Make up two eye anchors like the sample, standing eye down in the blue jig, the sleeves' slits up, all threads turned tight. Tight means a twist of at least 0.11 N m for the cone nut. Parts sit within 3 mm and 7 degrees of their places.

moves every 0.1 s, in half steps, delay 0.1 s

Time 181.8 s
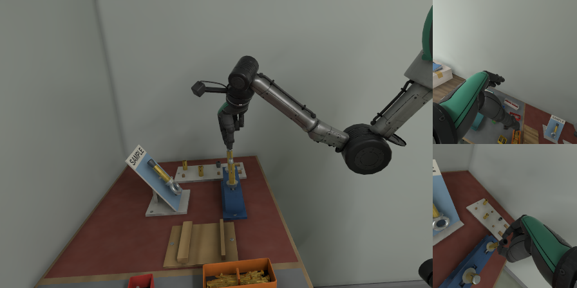C519 R504561424500600501475499597010t514530624i517566625m507545570r490541562l479540556e582560394 L533458285446560559578509562096t515512623i521394624m504394625r487393622l472396602e582487208

Rt487506500i512495500
Rt492507500i508494500
Rt500508500i501492499
R500500500t506510499i496490498
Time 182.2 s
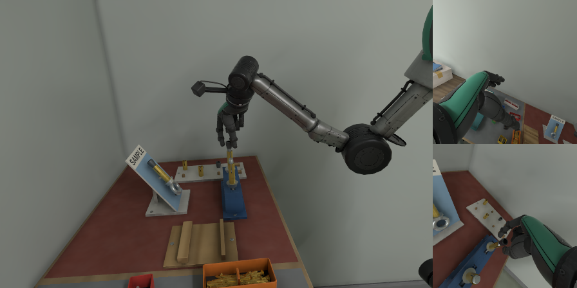C519 R504561424500600501475499597000t502537624i528559625m507545570r490541562l479540556e582560394 L533458285446560559578509562096t515512623i521394624m504394625r487393622l472396602e582487208

Rt508510498i494490497
Rt508506499i496494498
Rt509505499
Rt509505499i497495498
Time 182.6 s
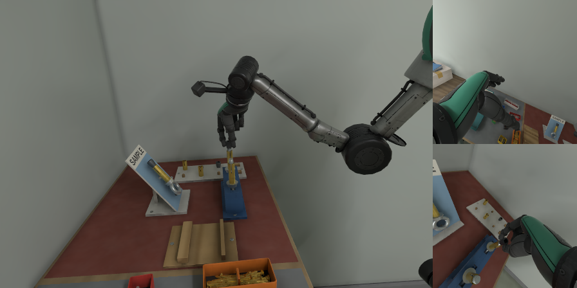C519 R504561424500600501474499597000t506538624i524557625m507545570r490541562l479540556e582560394 L533458285446560559578509562096t515512623i521394624m504394625r487393622l472396602e582487208

Rt509506498i496495498
Rt508506497i495495497
Rt506504498
Rt504502499i497499500
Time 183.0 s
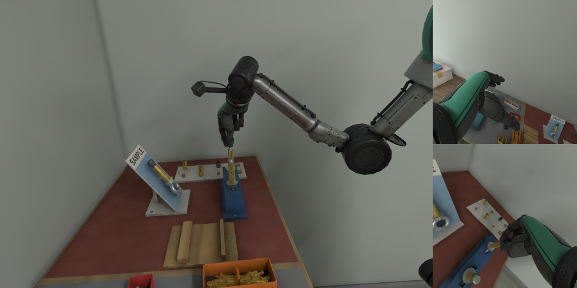C519 R504561424500600501474499597000t514542622i519553623m507545570r490541562l479540556e582560394 L533458285446560559578509562096t515512623i521394624m504394625r487393622l472396602e582487208

Rt504502499i497499500
Rt504502499
Rt502491502i498509502
Rt502488502i498513502
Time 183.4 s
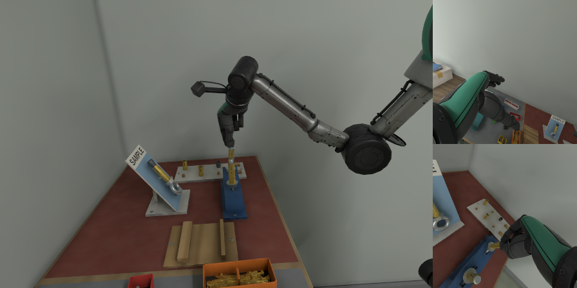C519 R503561424500600501474499597000t516540623i517554623m507545570r490541562l479540556e581560394 L533458285446560559578509562096t515512623i521394624m504394625r487393622l472396602e583487208

Rt500489501
Rt495494500i502508501
Rt490500500i508501500
Rt487505500i512497500
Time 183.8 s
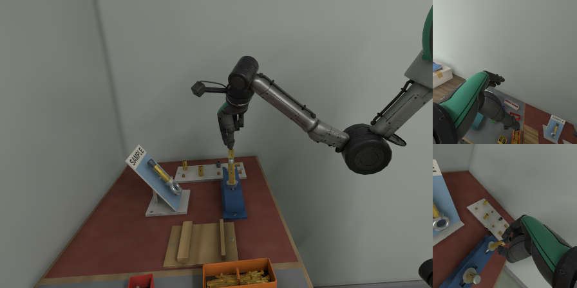C519 R504561424500600501475499597010t511530624i519565625m507545570r490541562l479540556e582560394 L533458285446560559578509562096t515512623i521394624m504394625r487393622l472396602e582487208

Rt489507500i510495500
Rt497508500i504493500
Rt504509500i498491499
Rt508510499i494490498
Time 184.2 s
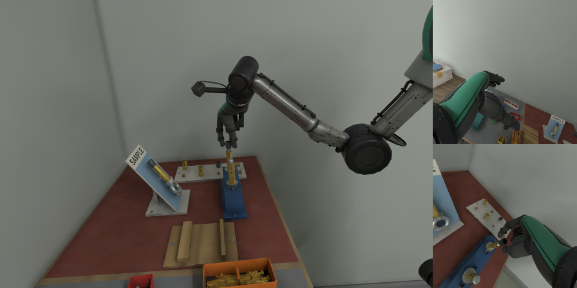C519 R504561424500600501475499597000t503538624i528557625m507545570r490541562l479540556e582560394 L533458285446560559578509562096t515512623i521394624m504394625r487393622l472396602e582487208

Rt508506499
Rt508505499i496494498
Rt509505499
Rt509506498i496494497
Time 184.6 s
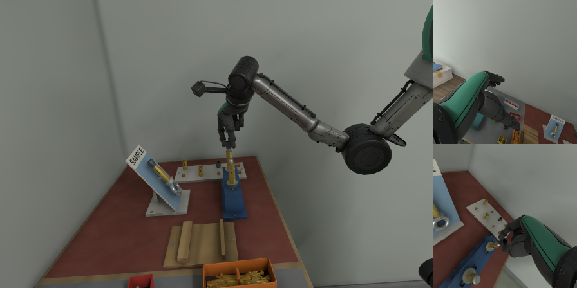C519 R504561424500600501474499597000t505537624i524558626m507545570r490541562l479540556e582560394 L533458285446560559578509562096t515512623i521394624m504394625r487393622l472396602e582487208

Rt510507498i496494497
Rt510507497i495493497
Rt510509497i496492497
Rt509510497i496492497
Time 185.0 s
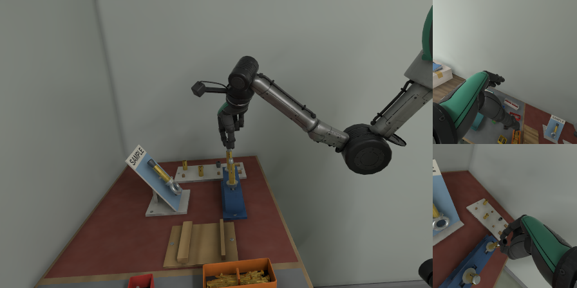C519 R504561424500600501474499597004t511534624i518560626m507545570r490541562l479540556e582560394 L533458285446560559578509562096t515512623i521394624m504394625r487393622l472396602e582487208

Rt508511497
Rt504500500i499501500
Rt502498499i499503500
Rt501496499i499504500
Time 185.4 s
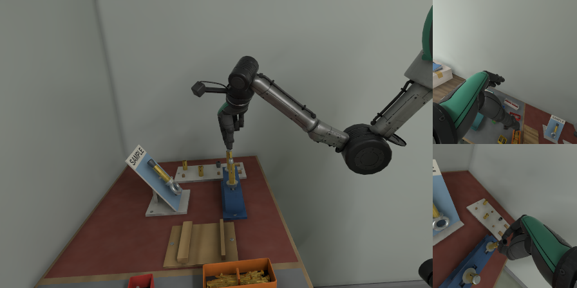C519 R504561424500600501474499597006t516533625i515563626m507545570r490541562l479540556e582560394 L533458285446560559578509562096t515512623i521394624m504394625r487393622l472396602e582487208

R500500500t498497499i501503499
Rt493499500i507501500
Rt488503500i511497500
Rt487506500i511494500
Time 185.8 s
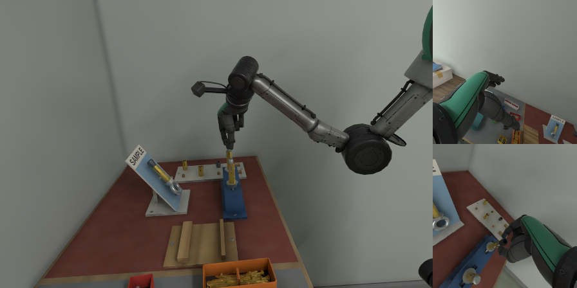C519 R504561424500600501474499597009t509531624i522565625m507545570r490541562l479540556e582560394 L533458285446560559578509562096t515512623i521394624m504394625r487393622l472396602e582487208

Rt493507500i506493500
Rt501508500i500493499
Rt507510499i496491498
Rt508510498i495491497
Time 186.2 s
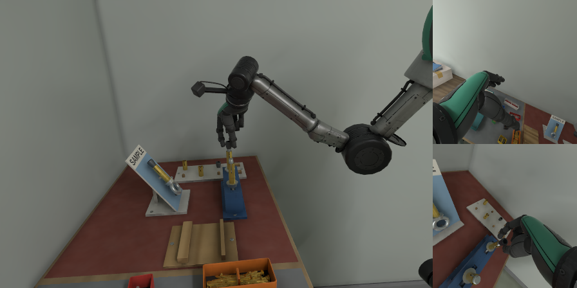C519 R504561424500600501475499597000t504539624i526557625m507545570r490541562l479540556e582560394 L533458285446560559578509562096t515512623i521394624m504394625r487393622l472396602e582487208

Rt508506499i496494498
Rt508505499
Rt509505499i496494498
Rt510506498i496494497
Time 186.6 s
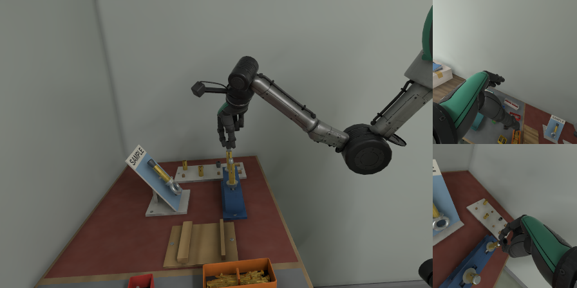C519 R504561424500600501474499597000t505537624i524558625m507545570r490541562l479540556e582560394 L533458285446560559578509562096t515512623i521394624m504394625r487393622l472396602e582487208

Rt510507497i495494497
Rt510508497
Rt509509497i496492497
Rt509510497
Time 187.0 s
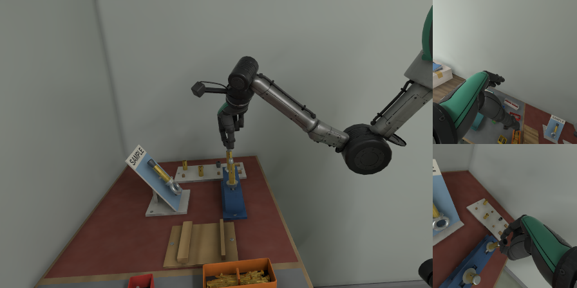C519 R504561424500600501474499597004t512534624i518561625m507545570r490541562l479540556e582560394 L533458285446560559578509562096t515512623i521394624m504394625r487393622l472396602e582487208

hold
Rt502499500i499502500
Rt500496499i499505500
Rt499496500
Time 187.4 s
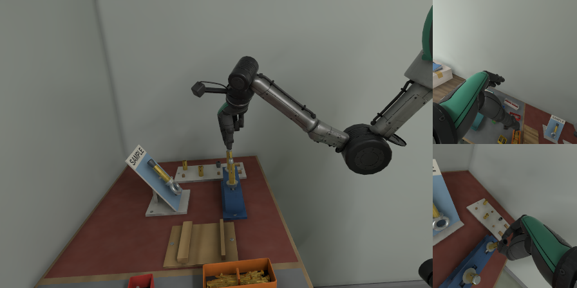C519 R504561424500600501474499597007t516532624i515563625m507545570r490541562l479540556e582560394 L533458285446560559578509562096t515512623i521394624m504394625r487393622l472396602e582487208

Rt494497500i504502500
Rt489501500i509499500
Rt487505500i512495500
Rt491507500i509494500
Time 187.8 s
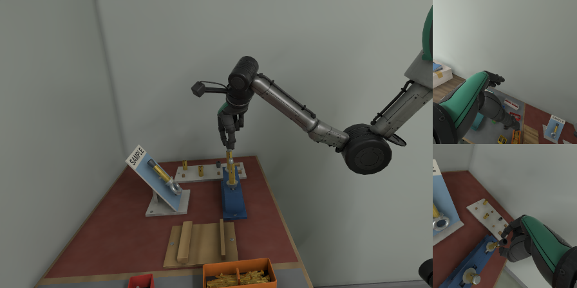C519 R504561424500600501475499597008t506532624i524564625m507545570r490541562l479540556e582560394 L533458285446560559578509562096t515512623i521394624m504394625r487393622l472396602e582487208

Rt498508499i503493499
Rt505510499i497491498
Rt508510499i495490498
Rt509506500i496494499
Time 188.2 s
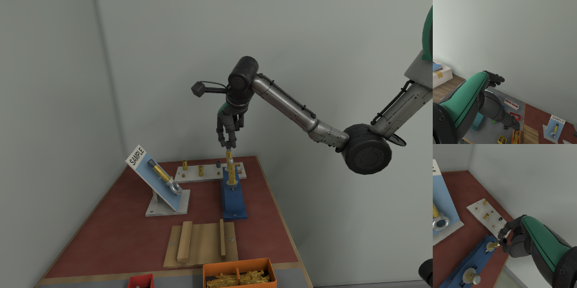C519 R504561424500600501475499597000t504539624i526557625m507545570r490541562l479540556e582560394 L533458285446560559578509562096t515512623i521394624m504394625r487393622l472396602e582487208

Ri496494498
Rt509505498
Rt509506498i496494497
Rt510507497i496494497
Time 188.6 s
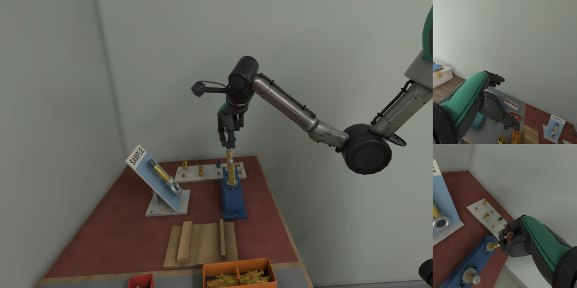C519 R504561424500600501474499597000t507536624i523558626m507545570r490541562l479540556e582560394 L533458285446560559578509562096t515512623i521394624m504394625r487393622l472396602e582487208

Rt509508497i495494497
Rt509509497i495493497
Rt508510497
Rt507510497
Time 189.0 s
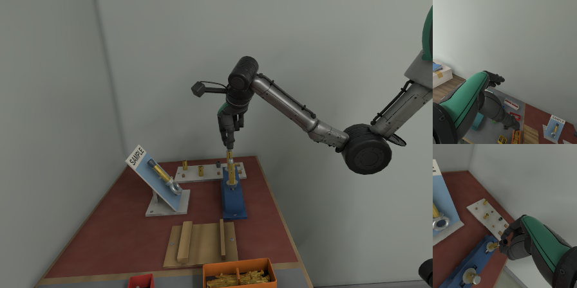C519 R504561424500600501474499597004t514534624i516561625m507545570r490541562l479540556e582560394 L533458285446560559578509562096t515512623i521394624m504394625r487393622l472396602e582487208

Rt502499499i499501500
Rt501496499i499504500
Rt500495500i499505500
R500500500t497497500i502503500
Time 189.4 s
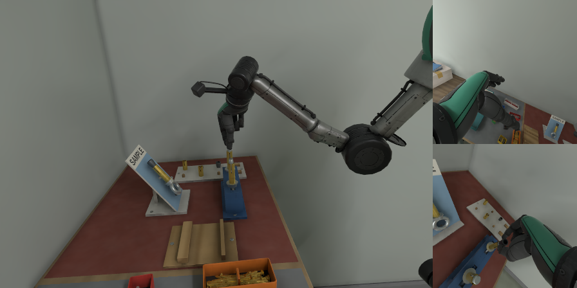C519 R504561424500600501474499597009t516531624i515564625m507545570r490541562l479540556e582560394 L533458285446560559578509562096t515512623i521394624m504394625r487393622l472396602e582487208

Rt491500500i507500500
Rt487504500i511496500
Rt488506500i511494500
Rt495507500i505494500
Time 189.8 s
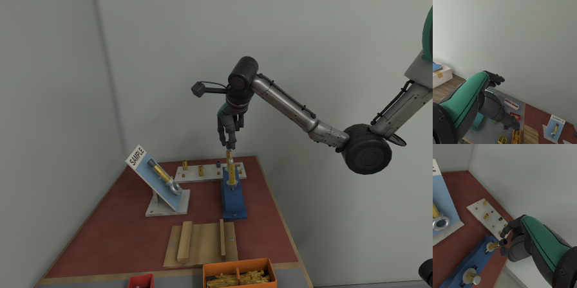C519 R504561424500600501475499597006t503533624i526562625m507545570r490541562l479540556e582560394 L533458285446560559578509562096t515512623i521394624m504394625r487393622l472396602e582487208

Rt503509499i499492498
Rt508510499i495490498
Rt509507499
Ri496494498
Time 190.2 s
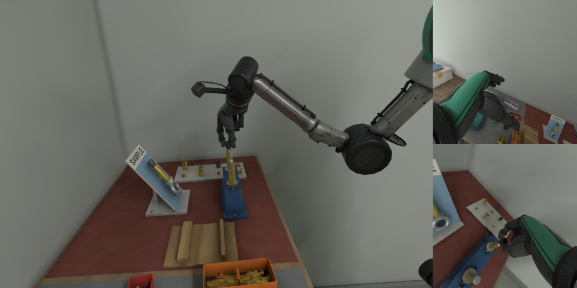C519 R504561424500600501475499597000t505538624i526557626m507545570r490541562l479540556e582560394 L533458285446560559578509562096t515512623i521394624m504394625r487393622l472396602e582487208

Rt508506499
Rt509506498i496494497
Ri496494497
Rt510507497i495494497
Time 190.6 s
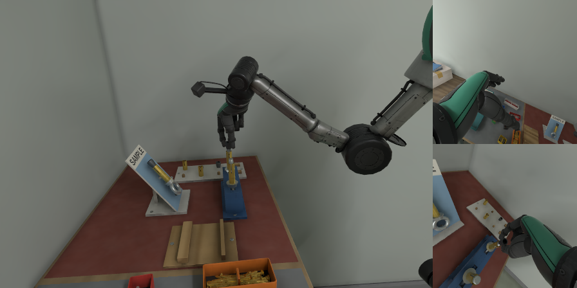C519 R504561424500600501474499597001t507536624i522559625m507545570r490541562l479540556e582560394 L533458285446560559578509562096t515512623i521394624m504394625r487393622l472396602e582487208

Rt510508497i495493497
Rt510509497i496492497
hold
Rt503500500i499501500
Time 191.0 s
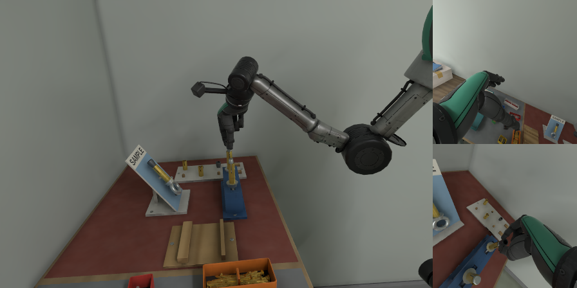C519 R504561424500600501474499597004t515534624i516561625m507545570r490541562l479540556e582560394 L533458285446560559578509562096t515512623i521394624m504394625r487393622l472396602e582487208

Rt501498499i499503500
Rt501496500i499505500
Rt499497500i500504500
Rt493498500i505502500
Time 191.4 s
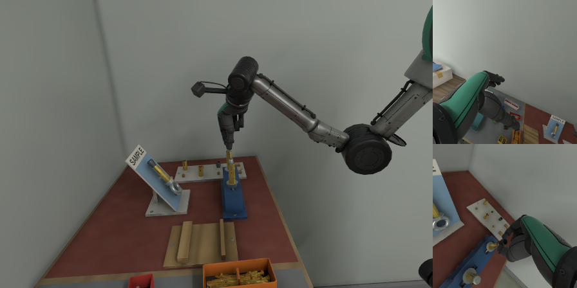C519 R504561424500600501474499597010t516530624i515566625m507545570r490541562l479540556e582560394 L533458285446560559578509562096t515512623i521394624m504394625r487393622l472396602e582487208

Rt488502500i510498500
Rt487506500i512494500
Rt492507500i508493500
Rt500508499i502492499
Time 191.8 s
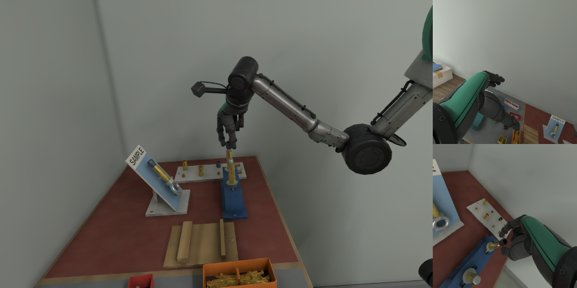C519 R504561424500600501475499597003t502535624i528561625m507545570r490541562l479540556e582560394 L533458285446560559578509562096t515512623i521394624m504394625r487393622l472396602e582487208

Rt506510499i496491498
Rt508510498i494490497
Rt508506499i496494498
Rt509505499i497494498
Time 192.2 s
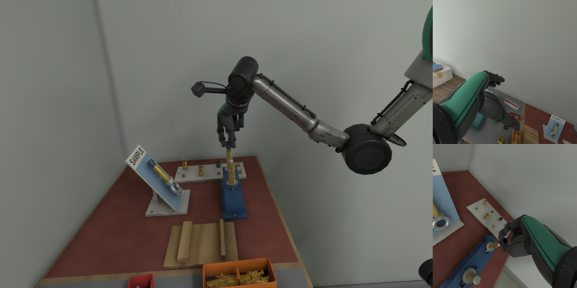C519 R504561424500600501474499597000t504539624i525557625m507545570r490541562l479540556e582560394 L533458285446560559578509562096t515512623i521394624m504394625r487393622l472396602e582487208

Ri496494498
Rt510506498
Rt510507498i495494497
Rt511508497i496493497
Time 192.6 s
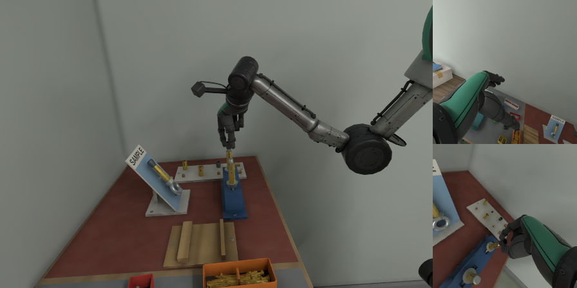C519 R504561424500600501474499597002t508535624i521559626m507545570r490541562l479540556e582560394 L533458285446560559578509562096t515512623i521394624m504394625r487393622l472396602e582487208

Ri496492497
Rt508510497
Ri499491497
Rt502499500i498502500
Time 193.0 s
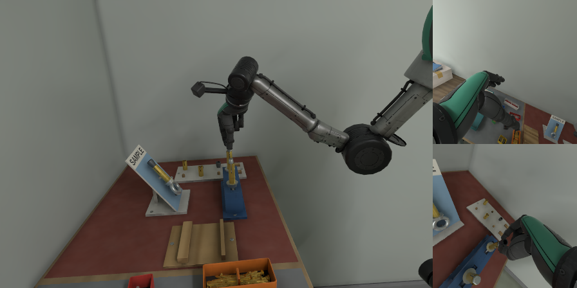C519 R504561424500600501474499597004t515534625i516561625m507545570r490541562l479540556e582560394 L533458285446560559578509562096t515512623i521394624m504394625r487393622l472396602e582487208

Rt501496500i499505500
Ri499505500
Rt496497500i503503500
Rt490501500i508500500
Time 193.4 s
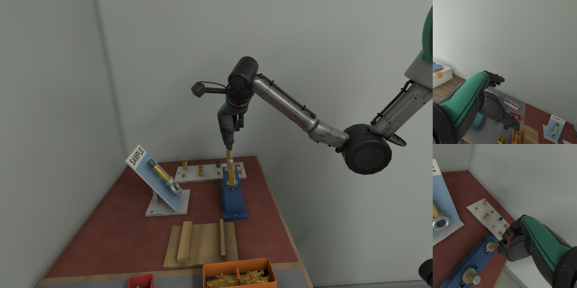C519 R504561424500600501474499597010t515530625i516566626m507545570r490541562l479540556e582560394 L533458285446560559578509562096t515512623i521394624m504394625r487393622l472396602e582487208

R500500500t487505500i512496500
Rt489506499i511494499
Rt496507499i504493499
Rt504509499i498491498
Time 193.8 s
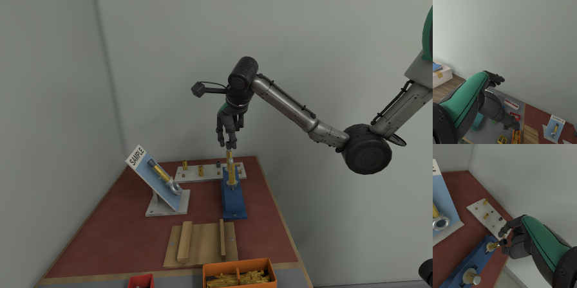C519 R504561424500600501475499597002t502536624i529560625m507545570r490541562l479540556e582560394 L533458285446560559578509562096t515512623i521394624m504394625r487393622l472396602e582487208

R502500499t508510499i494490498
Rt509506500
Rt508505499i496494498
Rt509506499i497494498
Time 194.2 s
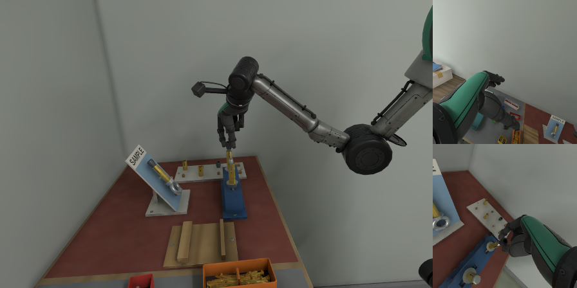C519 R504561424500600501474499597000t505538624i525557625m507545570r490541562l479540556e582560394 L533458285446560559578509562096t515512623i521394624m504394625r487393622l472396602e583487208

Rt509506498i496494497
Rt509507497i495494497
Rt509508497i495494497
Rt509509497i496493497
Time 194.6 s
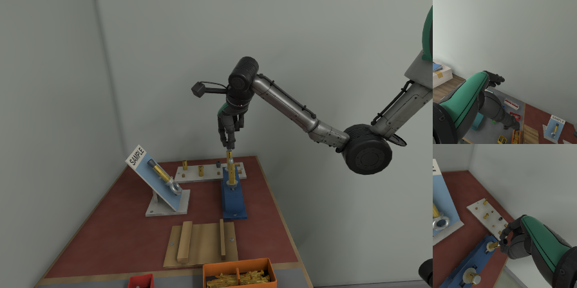C519 R504561424500600501474499597003t510535624i520560625m507545570r490541562l479540556e582560394 L533458285446560559578509562096t515512623i521394624m504394625r487393622l472396602e582487208

Rt508510497i497492497
Rt507510497
Rt503500499i499501500
Rt501497499i499504500
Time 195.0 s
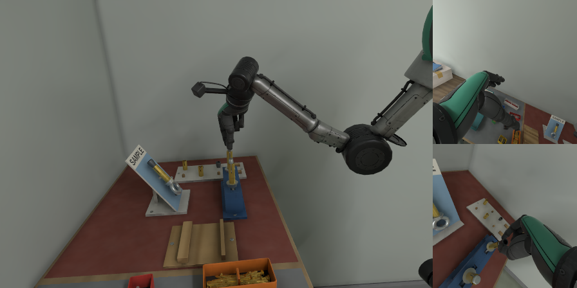C519 R504561424500600501474499597004t516534624i516561625m507545570r490541562l479540556e582560394 L533458285446560559578509562096t515512623i521394624m504394625r487393622l472396602e582487208

Rt500495499i499505500
R500500500t498496500i501503500
Rt492499500i506501500
Rt488503500i511497500
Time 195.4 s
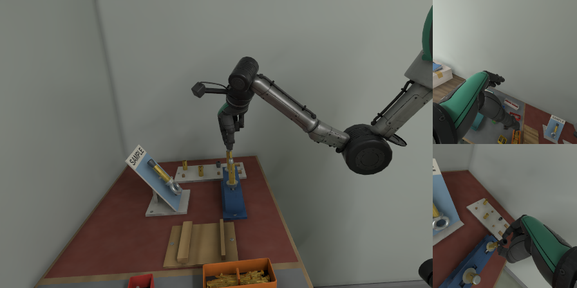C519 R504561424500600501475499597011t513529624i517566625m507545570r490541562l479540556e582560394 L533458285446560559578509562096t515512623i521394624m504394625r487393622l472396602e582487208

Rt487507500i511494500
Rt493507500i506493500
Rt501509500i500492499
Rt507510499i496491498
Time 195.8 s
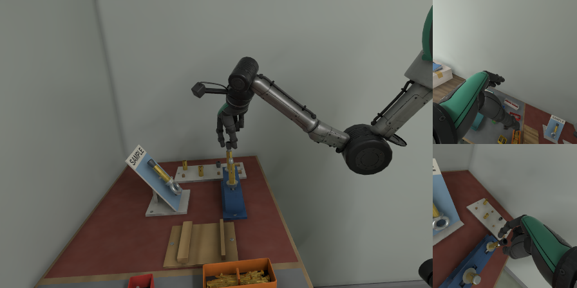C519 R504561424500600501474499597000t502537624i527558625m507545570r490541562l479540556e582560394 L533458285446560559578509562096t515512623i521394624m504394625r487393622l472396602e582487208

Rt508510499i495491498
Rt508505499i496494498
Rt509505499
Ri497494497
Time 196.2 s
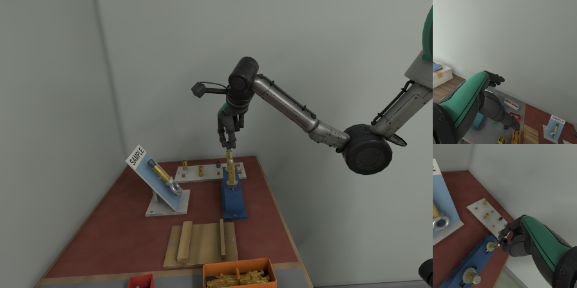C519 R504561424500600501474499597000t505538624i524557625m507545570r490541562l479540556e582560394 L533458285446560559578509562096t515512623i521394624m504394625r487393622l472396602e582487208

Rt510506498i496494497
Rt510507497i495494497
Rt511508497i495493497
Rt510509497i496492497
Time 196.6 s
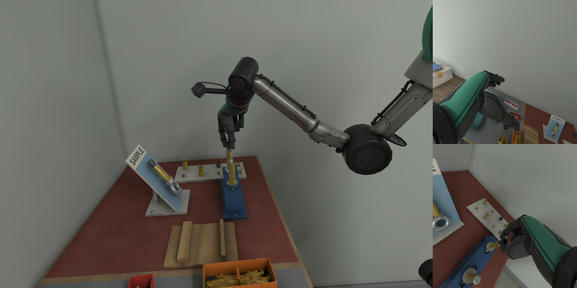C519 R504561424500600501474499597003t510535624i519561625m507545570r490541562l479540556e582560394 L533458285446560559578509562096t515512623i521394624m504394625r487393622l472396602e582487208

hold
Rt506511497
Rt502499499i499502500
Rt501496499i499505500
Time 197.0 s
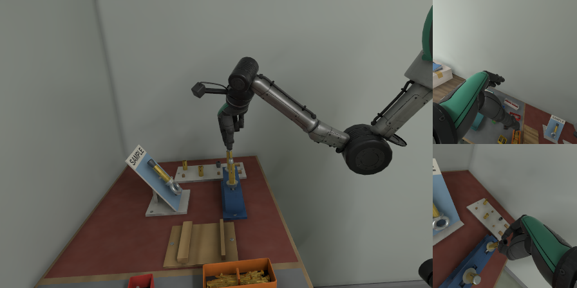C519 R504561424500600501474499597005t516534624i516562625m507545570r490541562l479540556e582560394 L533458285446560559578509562096t515512623i521394624m504394625r487393622l472396602e582487208

Rt499496500
Rt495497500i504502500
Rt489501500i509499500
Rt487505500i512495500
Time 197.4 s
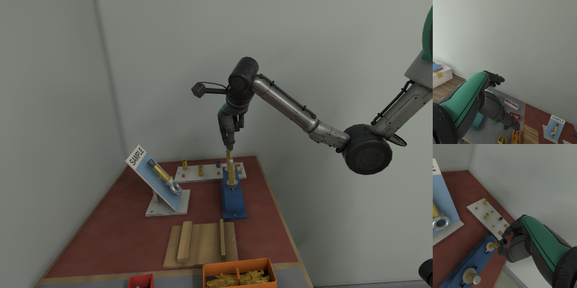C519 R504561424500600501474499597010t511530624i520565625m507545570r490541562l479540556e582560394 L533458285446560559578509562096t515512623i521394624m504394625r487393622l472396602e582487208

R500500500t491507500i509494500
Rt498508500i503493499
Rt505509499i497491498
Rt508510499i495490498
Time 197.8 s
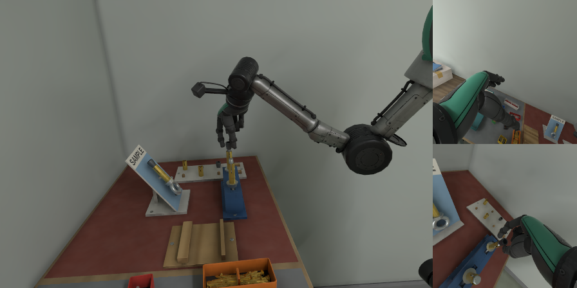C519 R504561424500600501475499597000t504538624i527557625m507545570r490541562l479540556e582560394 L533458285446560559578509562096t515512623i521394624m504394625r487393622l472396602e582487208

Rt508506499i495494498
Rt508505499
Rt509505499
Rt509506498i496494497
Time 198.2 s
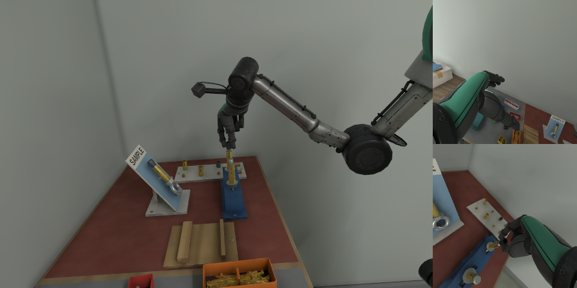C519 R504561424500600501474499597000t506537624i524558625m507545570r490541562l479540556e582560394 L533458285446560559578509562096t515512623i521394624m504394625r487393622l472396602e582487208

Rt509507498i495494498
Rt509508497i495493497
Rt509509497i496493497
Rt508510496
